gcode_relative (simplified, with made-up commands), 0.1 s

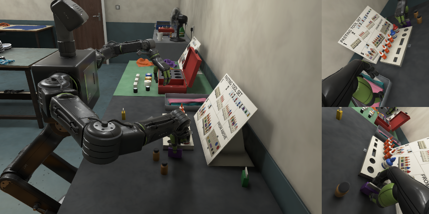R 466 -154 46, -1 1 -100, 24 97 0, 13, tips 15 34 124, 23 62 125, 6 62 125, -10 41 57, -22 41 52. L 412 310 174, 1 0 -100, -78 63 -1, 43, tips 15 -17 124, 23 -76 126, 7 -76 126, -10 -40 66, -21 -39 60. Base. Camera 377 -928 620, 3 90 -44, 100 -2 2

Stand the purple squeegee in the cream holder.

T1 G91 G1 X-0.2 Y0.8 Z11.4 A0.0 B0.1 C-0.8 S0.1
T2 G91 G1 X0.0 Y0.0 Z0.0 A0.0 B0.0 C0.0 S43.8
